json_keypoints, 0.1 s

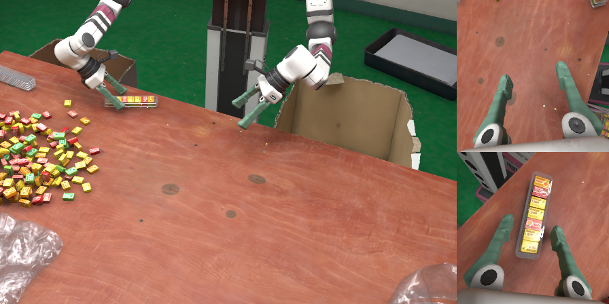R 301 -293 30, -16 61 -78, 96 26 0, 69. L 433 103 143, 23 -62 -75, -94 -34 0, 80. Camera 1627 251 1029, -75 -11 -65, -19 98 6
{"right": {"points": [320.7, -366.3, 123.6, 258.3, -304.9, 30.3, 343.7, -281.7, 30.5]}, "left": {"points": [405.6, 177.6, 232.7, 386.0, 85.6, 143.0, 479.9, 119.9, 143.0]}}

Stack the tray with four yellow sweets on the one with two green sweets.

{"right": {"points": [325.6, -383.0, 145.4, 260.1, -322.5, 52.2, 351.4, -297.7, 52.1]}, "left": {"points": [405.7, 177.4, 232.7, 386.1, 85.4, 142.9, 480.0, 119.7, 143.0]}}
